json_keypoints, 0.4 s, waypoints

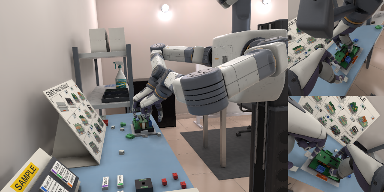R 467 -147 75, 1 0 -100, 100 0 1, 29, tips 15 17 125, 15 77 126, 6 44 68, -10 40 59, -22 39 53. L 433 -56 84, -6 -26 -96, -86 50 -8, 31, tips 15 -9 124, 15 -66 125, 6 -44 74, -10 -40 66, -21 -39 60. Base. Camera 560 860 351, -11 -98 -18, -99 12 -6
{"right": {"points": [465.9, -147.3, 194.9, 442.2, -146.9, 74.8, 490.9, -146.9, 75.1], "thumb": [14.8, 16.9, 124.5], "index": [14.7, 76.9, 125.6], "middle": [6.3, 44.3, 67.9], "ring": [-10.0, 39.9, 59.1], "little": [-21.9, 39.4, 53.3]}, "left": {"points": [440.9, -24.3, 199.6, 411.3, -42.8, 82.0, 455.1, -68.5, 86.0], "thumb": [14.7, -8.8, 124.5], "index": [15.2, -65.7, 125.1], "middle": [6.4, -43.9, 74.0], "ring": [-9.9, -40.3, 65.7], "little": [-21.4, -39.2, 59.9]}, "base": [0.0, 0.0, 0.000]}

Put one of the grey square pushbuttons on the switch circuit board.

{"right": {"points": [465.9, -147.3, 194.9, 442.6, -147.0, 74.8, 490.6, -147.0, 75.0], "thumb": [14.9, 17.3, 124.4], "index": [14.8, 76.3, 125.5], "middle": [6.3, 43.3, 74.4], "ring": [-10.0, 40.0, 63.5], "little": [-20.9, 39.4, 59.3]}, "left": {"points": [440.9, -24.4, 199.6, 417.1, -46.3, 82.5, 449.3, -65.1, 85.5], "thumb": [14.8, -24.3, 124.4], "index": [14.7, -66.4, 125.2], "middle": [6.4, -43.9, 73.9], "ring": [-9.9, -40.5, 65.7], "little": [-21.1, -39.2, 59.9]}}
